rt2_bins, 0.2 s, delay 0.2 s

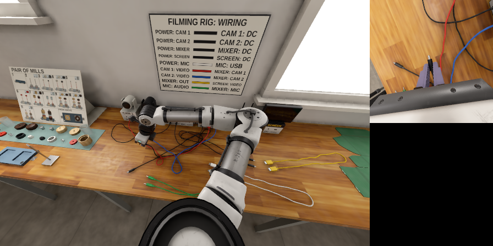R 612 267 932, 6 33 -94, 99 -17 1, 10. Base. Camera 251 10 1460, 71 8 -70, 12 -99 0

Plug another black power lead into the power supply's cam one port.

0 145 124 129 130 127 89 255 128 128 128
